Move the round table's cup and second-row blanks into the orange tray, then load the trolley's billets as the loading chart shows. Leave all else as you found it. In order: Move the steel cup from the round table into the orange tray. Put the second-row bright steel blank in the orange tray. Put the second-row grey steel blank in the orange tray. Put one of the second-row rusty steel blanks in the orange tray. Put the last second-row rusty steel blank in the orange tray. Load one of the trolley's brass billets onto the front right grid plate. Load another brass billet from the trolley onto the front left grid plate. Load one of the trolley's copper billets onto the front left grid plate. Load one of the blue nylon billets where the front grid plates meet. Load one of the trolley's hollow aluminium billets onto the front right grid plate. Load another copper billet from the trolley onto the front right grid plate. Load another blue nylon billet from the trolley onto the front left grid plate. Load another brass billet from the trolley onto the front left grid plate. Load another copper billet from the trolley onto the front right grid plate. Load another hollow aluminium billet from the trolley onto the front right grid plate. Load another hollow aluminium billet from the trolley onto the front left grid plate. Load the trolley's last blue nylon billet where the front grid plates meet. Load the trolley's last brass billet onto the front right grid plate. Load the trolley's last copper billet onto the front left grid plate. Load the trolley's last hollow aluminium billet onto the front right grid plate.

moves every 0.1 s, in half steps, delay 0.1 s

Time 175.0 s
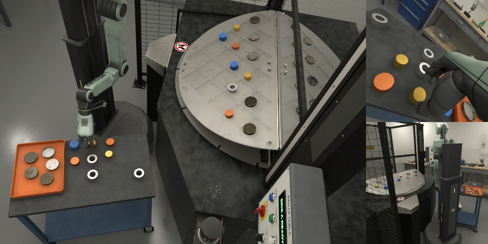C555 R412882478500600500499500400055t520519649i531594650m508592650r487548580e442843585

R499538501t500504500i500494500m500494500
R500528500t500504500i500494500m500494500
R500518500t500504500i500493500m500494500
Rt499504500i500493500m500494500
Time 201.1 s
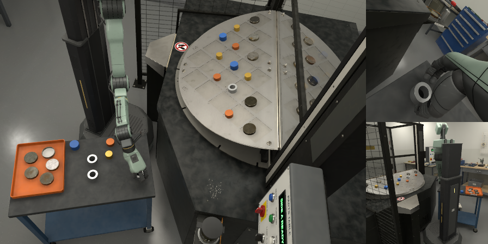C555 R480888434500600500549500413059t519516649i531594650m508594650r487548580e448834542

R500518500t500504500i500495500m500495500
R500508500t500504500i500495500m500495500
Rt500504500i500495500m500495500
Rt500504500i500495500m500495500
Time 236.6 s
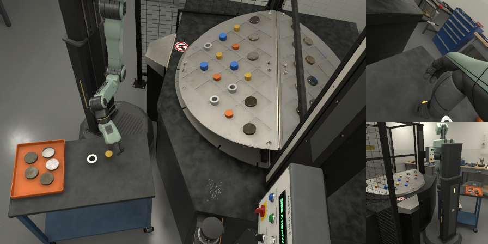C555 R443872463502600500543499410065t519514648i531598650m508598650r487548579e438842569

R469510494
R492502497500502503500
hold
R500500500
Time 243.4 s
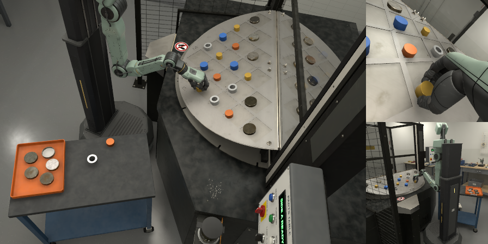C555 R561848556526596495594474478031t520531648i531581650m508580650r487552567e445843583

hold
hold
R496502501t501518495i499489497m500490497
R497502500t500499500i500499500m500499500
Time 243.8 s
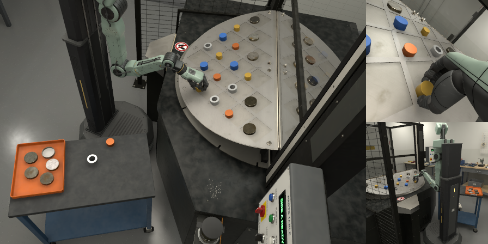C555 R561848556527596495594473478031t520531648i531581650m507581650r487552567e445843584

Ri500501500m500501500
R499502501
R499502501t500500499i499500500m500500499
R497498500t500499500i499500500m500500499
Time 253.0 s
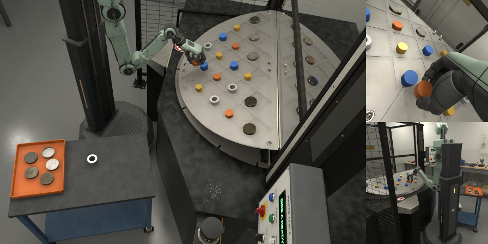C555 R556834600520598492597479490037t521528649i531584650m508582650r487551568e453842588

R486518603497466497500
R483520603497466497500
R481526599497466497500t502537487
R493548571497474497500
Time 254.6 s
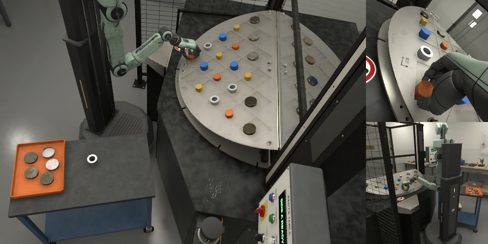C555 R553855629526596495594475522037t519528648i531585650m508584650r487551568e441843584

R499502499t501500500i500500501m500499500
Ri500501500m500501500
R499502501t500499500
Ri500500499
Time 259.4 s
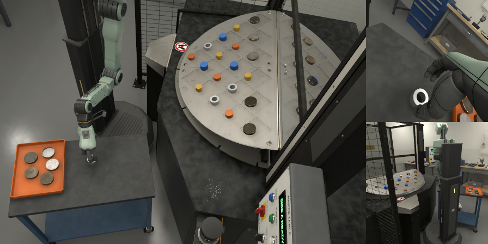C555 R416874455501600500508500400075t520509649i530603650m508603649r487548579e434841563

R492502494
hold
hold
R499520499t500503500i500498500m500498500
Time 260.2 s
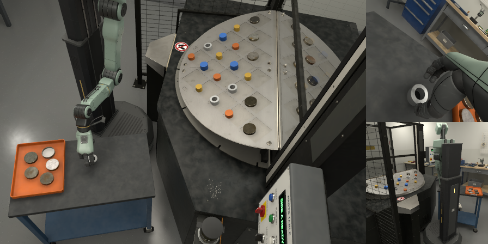C555 R415883453500600500507500400064t520515649i530598650m508598649r487548579e434841564

R500538500t500504500i500495500m500495500
R500528500t500504500i500495500m500495500
R500518500t500504500i500495500m500495500
R500510500t500504500i500495500m500495500
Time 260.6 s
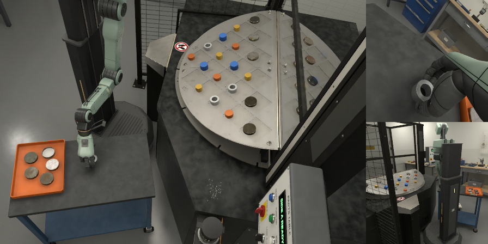C555 R415890453500600500507500400054t520519649i530592650m508592649r487548579e435841564

Rt500504500i500495500m500496500
Rt500498500i500495500m500496500
Ri500501500m500496500
Rt500507499i500497499m500498499
Rt501524496i499491498m500493498r500500497
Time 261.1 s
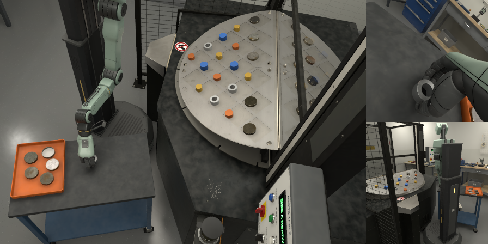C555 R415890453500600500506500400050t520519649i530588650m508587650r487548579e435841565

Rt503537491i499483497m499487496r500500496
Rt503538489i498482496m499484495
R500496500t504538489i498479495m499482494r500500497
R500478500m500481494r500500497
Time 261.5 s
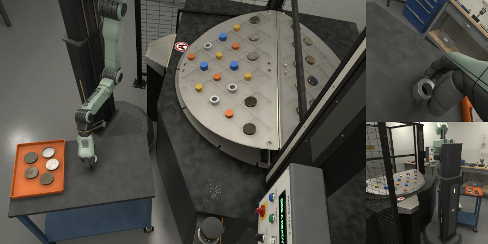C555 R415890453500600500507500400045t519524648i531588650m507587649r487548575e435841565

R501454501r500500497
R507426504500496500500m500482494r500501497
R520412509499492499500r500501497
R546428519499480499500
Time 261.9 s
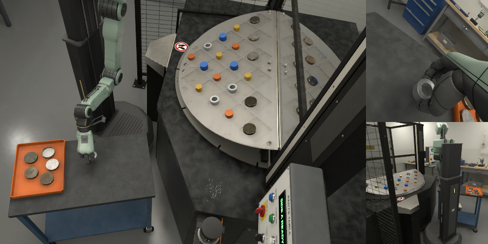C555 R417876454500600499509499400045t519523649i531587650m508587649r487549571e435841564

R572456531497468497500r500501497
R586472537497462497500
R590478538496462499500
R590480538494462497500r500502499
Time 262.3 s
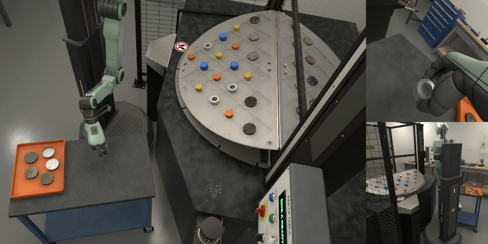C555 R434868461501600496535496406045t519523649i531587650m508587649r487550568e438842569

R594480537496462496500
R600480537496462496500
R603480537496462496500
R604482536497464497500
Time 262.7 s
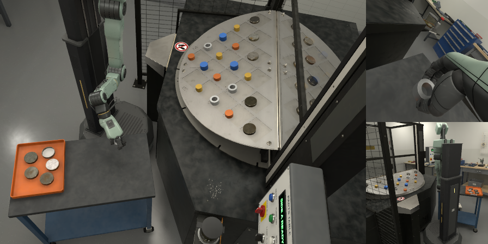C555 R456863469504600492559491420045t519523649i531587650m508587649r487552568e440843574

R604482533497468497500
R604484533496470496500
R604484536497470494500
R604482538499468496500
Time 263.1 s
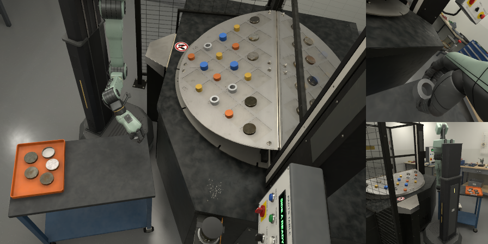C555 R478860477507599491576488436045t519523649i531587650m508587649r487552568e442843575

R601480541497468497500
R598476547496472496500
R594474554496472496500
R588472562497472497500t505538489
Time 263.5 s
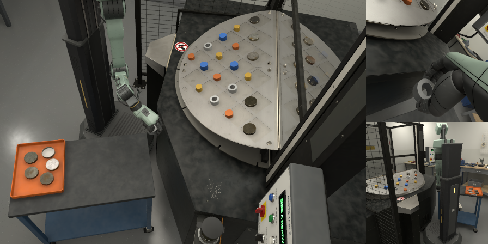C555 R500855487511599490588486455045t519523649i531587650m508587649r487552568e444843575

R584468566497474497500
R580466571499476496500
R575466575499476496500
R572466578497476497500
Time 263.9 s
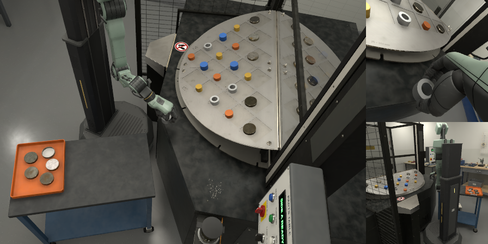C555 R517847502514599490595484472045t520523649i531587650m508587649r487552568e446843575

R571464579497476497500
R571464579499476496500
R571464579500476497500
R567468583499476499500
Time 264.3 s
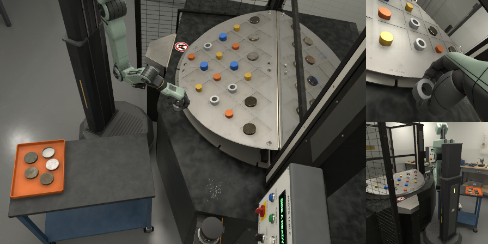C555 R533840519516598490598483490045t520523649i531587650m508587649r487552568e450842574

R559474590497474497500
R548480598497470497500
R537488604497468497500
R524496608499468496500
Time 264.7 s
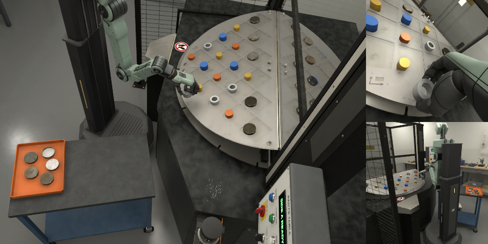C555 R544835540519598490598482511045t520523649i531587650m508587649r487552568e453842576

R512504611499466496500
R502510612497466497500
R495514610497466497500
R494516609497466497500
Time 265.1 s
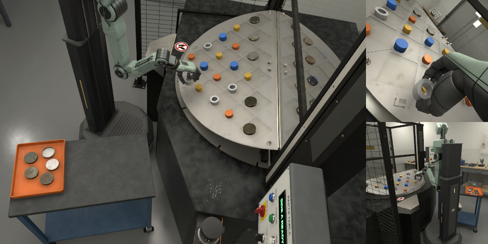C555 R545837564523597492592481536045t520523649i531587650m508587649r487552568e448843582

R496520605497468497500
R503542581499474499500
R512562550500484500500
R512562521501492499500
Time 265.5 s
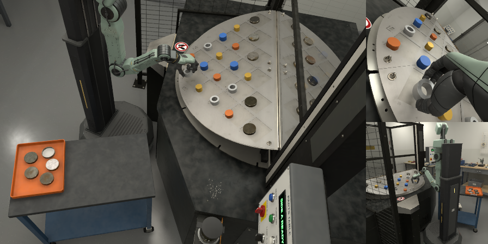C555 R546847582525597494583482553045t520523649i531587650m508587649r487552568e441843585

R508550506
R500532500
R493522501
R489512503
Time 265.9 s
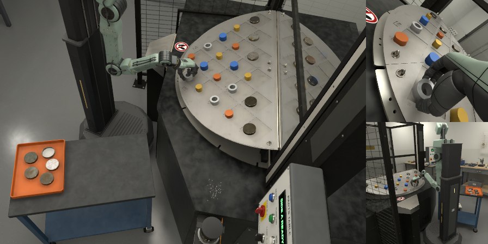C555 R546854583526597495582481553045t520523649i531587650m508587649r487552568e436843586

R486506503
hold
hold
hold
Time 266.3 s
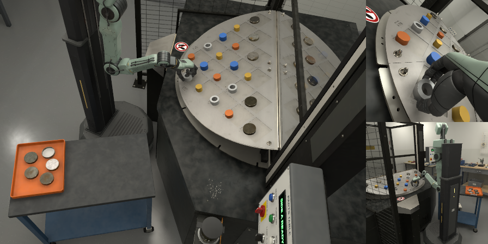C555 R545854582527596495582480553045t519524649i531588650m508587649r487552568e434843587

R497504503t503519496i498489498m500491498
R500502503t501500500i500499500m500499500
Rt500499500i500501500m500501500
hold
Rt500501500i500501500m500501500
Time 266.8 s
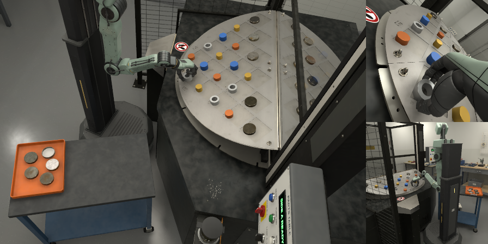C555 R546854583526596495582480553049t518521649i531589650m508589650r487552568e435843587

R497498500t501500500i500501500
R493482501t501496500i500505500m500504500r500500501
R487462501t501492500i500508500m500509500r500498505
R482434495501504501500t500490500i500510500m501513499r500499506
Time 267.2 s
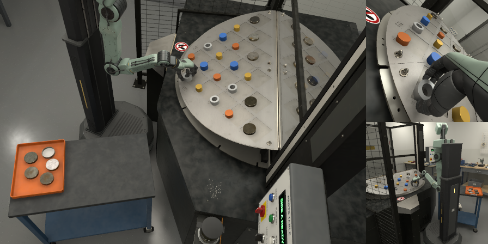C555 R544851583526596495582481553054t519519649i531592650m508592650r487552568e435843586

R482418484503510500500t500493500m501508500r500499506
R498432460504522501500t500497500m500502500r500499506
R514456437507534502500r500498505
R522472425507538502500m500499500r500498504
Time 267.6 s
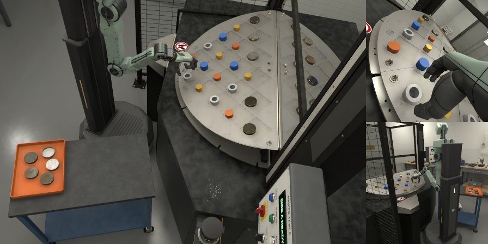C555 R542837577525597494588479542071t519511649i531601650m508601650r487550576e443843584

R524478424506538500500
R522478425506540500500
R522478425506540500500
R524480424506538500500
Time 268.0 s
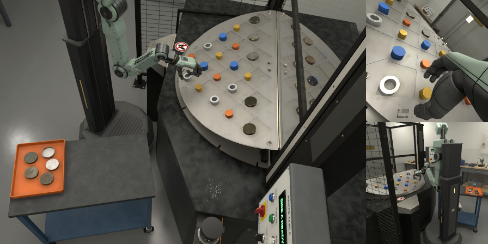C555 R547832560523597493597478513071t519511649i531601650m508601650r487548579e451843580

R524480424506538500500
R524478427506540500500
R524478427504540499500
R524480427504538499500
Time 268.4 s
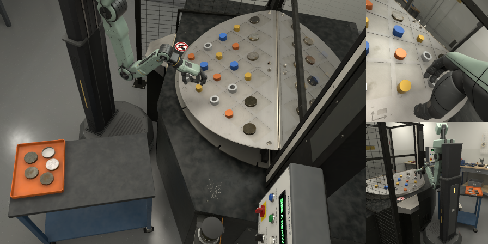C555 R552827543520598492596479483071t519511649i531601650m508601650r487548579e461841574

R522482431506536500500
R516484445503528500500
R512490461501520499500
R506494480
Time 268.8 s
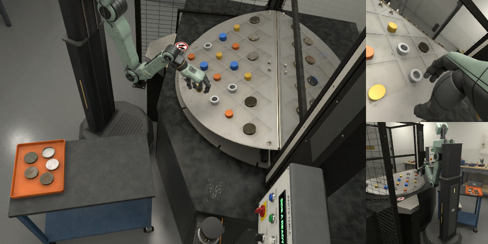C555 R556823530519598492589480460071t519511649i531601650m508601650r487548579e468839570

R501498496500504500500
hold
R501500501
hold
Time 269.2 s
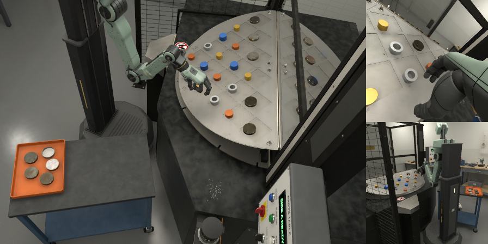C555 R557823529519598491588480457071t519511649i531601650m508601650r487548579e469838569

hold
hold
hold
hold
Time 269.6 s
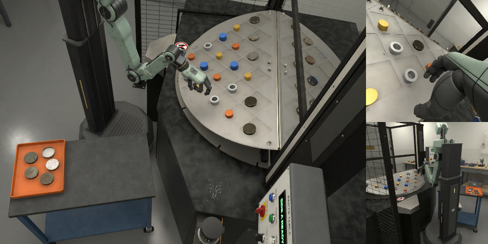C555 R557823529519598491588480457071t519511649i531601650m508601650r487548579e469838569

hold
hold
hold
hold
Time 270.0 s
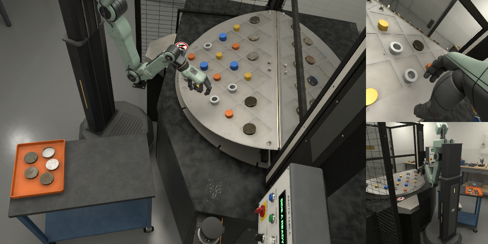C555 R557823529519598491588479457071t519511649i531601650m508601650r487548579e469838569

done
